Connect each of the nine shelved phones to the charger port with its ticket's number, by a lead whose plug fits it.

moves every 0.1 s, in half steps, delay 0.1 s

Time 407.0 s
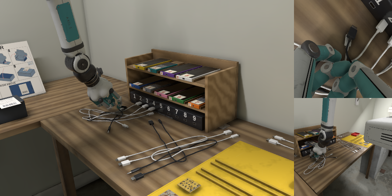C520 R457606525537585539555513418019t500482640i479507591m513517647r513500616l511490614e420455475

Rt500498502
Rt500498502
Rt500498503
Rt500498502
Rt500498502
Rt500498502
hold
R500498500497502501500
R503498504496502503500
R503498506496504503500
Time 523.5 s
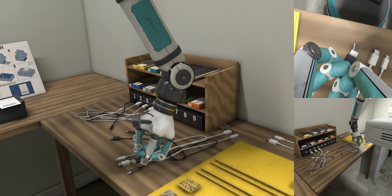C520 R490605419458589484504520598013t500489632i479507590m510517631r513501616l510490615e462464420

R496490511502524501500
R497492510500516500500
R493494512493508496500
R490496517485502489500
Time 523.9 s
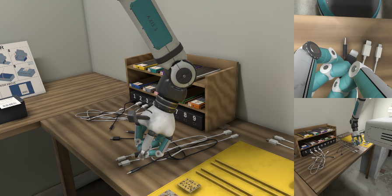C520 R489604422456589491519520596013t500489632i479507590m510517631r513501616l510490615e462462419

R489496519477500483500
R488496521473502478500
R483494527474502476500
R480494532478500474500
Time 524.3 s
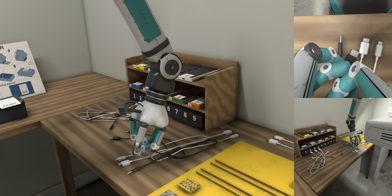C520 R487603426468591475524533591014t500489632i479507590m511517631r513501616l510490615e458458427

R480494532482500471500m498496497
R482494533486502472500
R482494533492502473500
R481494530497502473500
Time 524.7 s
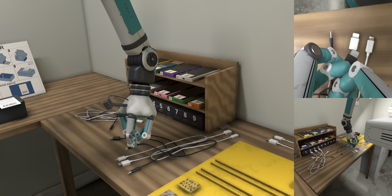C520 R483602434489592464533538586013t500490632i479507590m511517631r513501616l510490615e450452439

R481494530498504474500
R481496530503506474500
R481498530508508477500
R481498530512510479500
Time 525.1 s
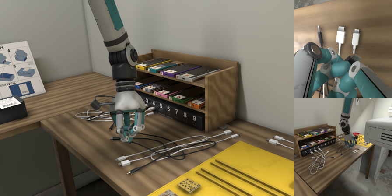C520 R479601442506594465543529585013t500490631i479507590m511517631r513501616l510490615e444447445

R482498529513510480500
R482498529514512483500
R482498529518514485500
R483498530520514488500
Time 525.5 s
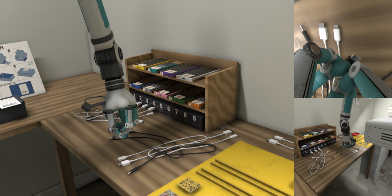C520 R476601448515595473553515584013t500490632i479507590m511517631r513501616l510490615e441445447

R482498529523516492500
R483498527522518494500
R484498528523520497500
R482498529523520499500
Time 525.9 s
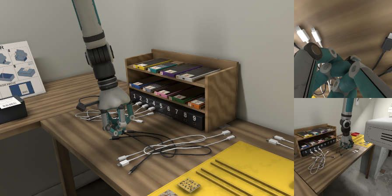C520 R473601455519597487563499577013t500490631i479507590m511517631r513501616l510490615e438443447

R484498528524520502500
R484500528523522504500
R483500527522522505500
R483500527523522508500
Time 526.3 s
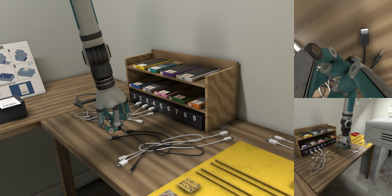C520 R469601463516599501575488565013t500490631i479507590m511517631r513501616l510490615e438441447

R484500528523522508500
R484500528522522510500
R484500528521522512500
R483502527520522513500
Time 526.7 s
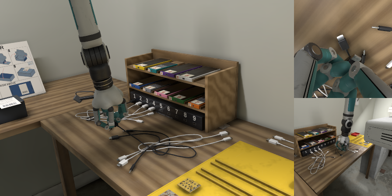C520 R465602471510598517587484546013t500490631i479507590m511517631r513501616l510490615e438441446

R483504530519522515500
R483504530519522515500
R484504528518520517500
R484506528516520520500
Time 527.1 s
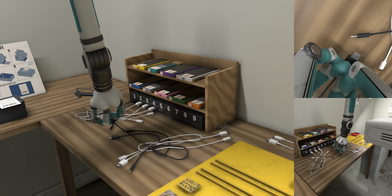C520 R461603478502596529595490529013t500490631i479507590m511517631r513501616l510490615e440444447

R484506528514520524500
R486504529513520526500
R489504524510520526500
R492504518508520527500
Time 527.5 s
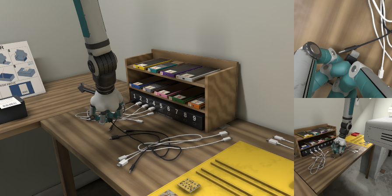C520 R458604485489592538599506514013t500490632i479507590m511517631r513501616l510490615e443448447

R491502516503516523500
R491502511503510515500
R498500508502512508500
R503500502501518503500
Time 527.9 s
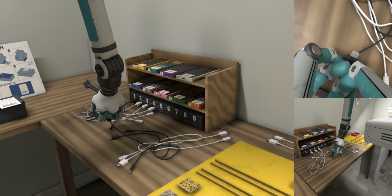C520 R456605488481589541598518505014t500490631i479507590m511517631r513501616l510490615e445450447

R509500500500524500500
R512500502500532500500
R514500503501536498500
R513500501501536498500t500505495
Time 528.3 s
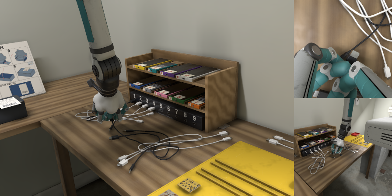C520 R459605489490589544597519484013t500490631i479507590m511517631r513501616l510490615e445451448

R513500501500536500500
R515500502500536500500
R515500502500534500500
R512500502501534498500
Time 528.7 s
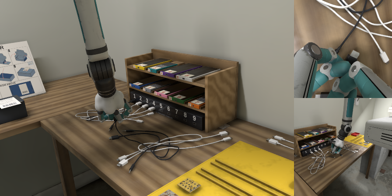C520 R463606490503589545588519456013t500490631i479507590m511517631r513501616l510490615e443450450

R512500502501536498500
R519502504500536500500
R534506505500536500500
R548510508501534498500
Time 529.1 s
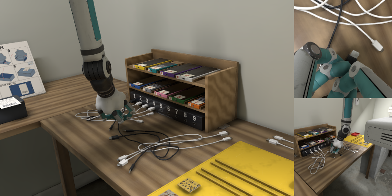C520 R467607491514589543575519436013t500490631i479507590m511517631r513501616l510490615e442450452

R547512506500528500500
R538508505500520500500
R521502503501512498500
hold
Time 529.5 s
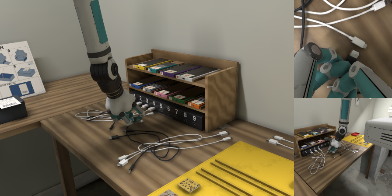C520 R477609493522589539561519423014t500490631i479507590m511517631r513501616l510490615e443454453

R499498497
hold
hold
hold
